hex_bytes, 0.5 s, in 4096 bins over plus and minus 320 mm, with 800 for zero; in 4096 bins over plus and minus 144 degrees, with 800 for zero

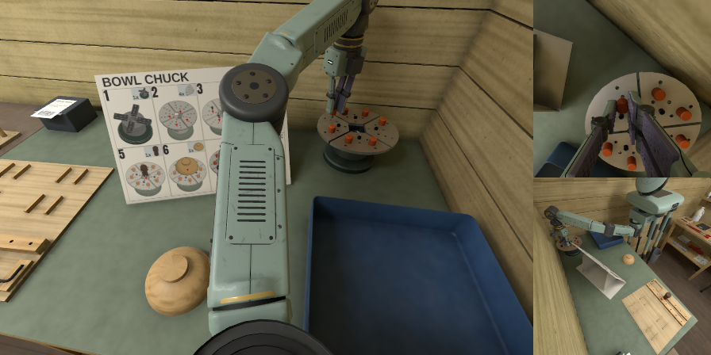R 183 328 607, 0 100 0, 88 0 47, 15. Base. Head -2 45. Camera 1329, 0 71 71, 100 0 0

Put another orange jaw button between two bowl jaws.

80780C849800800800EF6800800800800800
